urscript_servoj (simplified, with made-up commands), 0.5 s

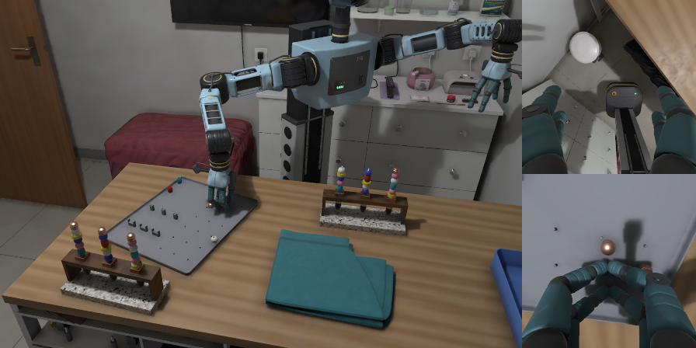R joints 104 117 -112 94 -97 82 30, 247 -630 876, 0 0 -100, -62 78 0, 0, tips 18 -8 129, 19 6 128, -19 7 128, -19 -7 128. L joints 113 27 -96 62 -74 104 -54, 562 184 1140, 0 0 -100, 0 -100 0, 112, tips 19 66 131, 19 -66 131, -19 -66 131, -19 66 131. Torso joints 692. Base. Camera 1245 -1132 1657, -72 47 -52, 55 84 0
right: servoj([1.8215, 2.0372, -1.9488, 1.6385, -1.7001, 1.4260, 0.5305])
right: rq_move(255)
right: set_thumb([0.018, -0.008, 0.129])
right: set_index([0.019, 0.006, 0.128])
right: set_middle([-0.019, 0.007, 0.128])
right: set_ring([-0.019, -0.007, 0.128])
left: servoj([1.9777, 0.4729, -1.6677, 1.0841, -1.2902, 1.8182, -0.9410])
left: rq_move(0)
left: set_thumb([0.019, 0.066, 0.131])
left: set_index([0.019, -0.066, 0.131])
left: set_middle([-0.019, -0.066, 0.131])
left: set_ring([-0.019, 0.066, 0.131])
set_torso([0.692])
set_base([0.000, 0.000, 0.0000])

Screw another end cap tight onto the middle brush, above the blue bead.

right: servoj([1.8336, 2.0333, -1.8961, 1.6761, -1.7015, 1.4953, 0.4518])
right: rq_move(235)
right: set_thumb([0.018, -0.012, 0.130])
right: set_index([0.019, 0.013, 0.131])
right: set_middle([-0.019, 0.013, 0.131])
right: set_ring([-0.019, -0.013, 0.131])
set_base([0.000, 0.000, 0.0002])
